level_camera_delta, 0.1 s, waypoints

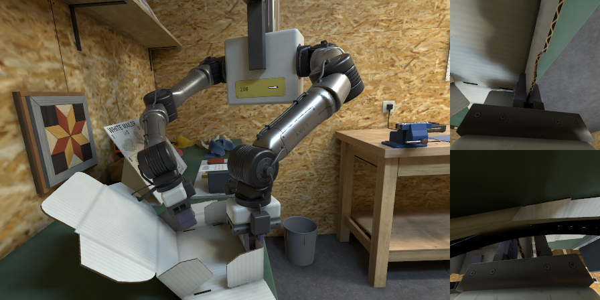R -115 307 573, 31 95 8, -25 0 97, 29. L 39 306 438, -3 100 0, 97 3 25, 2. Base. Camera 343, -1 22 97, 100 6 0

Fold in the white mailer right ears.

R521508507497500509500 L501501500500500501498 B500501500
